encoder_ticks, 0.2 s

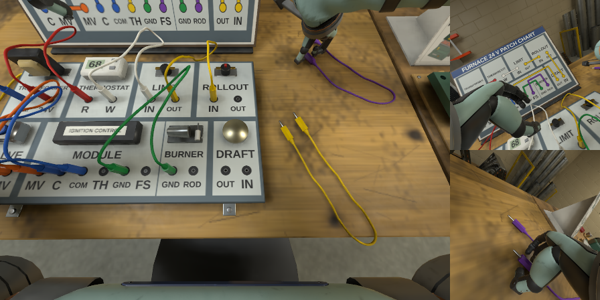R joints 128 61 -103 101 115 -114 164, 620 -220 -2, 0 0 -100, 49 -87 0, 18, tips 14 18 90, 14 61 91, 5 37 62. L joints 109 95 -38 134 119 -95 112, 477 175 207, 17 -35 -92, -99 -7 -16, 36, tips 13 -15 104, 20 -64 105, 5 -64 105. Torso joints 72. Base. Head 0 49. Camera 262 0 303, 32 0 -95, 0 -100 0
3499,2739,875,3199,3356,755,3909,18,14,18,90,14,61,91,5,37,62,3288,3126,1614,3578,3407,968,3326,36,13,-15,104,20,-64,105,5,-64,105,72,0,0,2048,2048,2603

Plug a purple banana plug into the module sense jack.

3498,2738,876,3198,3356,756,3909,12,15,23,90,15,56,91,5,37,62,3288,3126,1614,3577,3407,968,3325,36,12,-14,104,20,-64,105,5,-64,105,72,0,0,2048,2049,2602
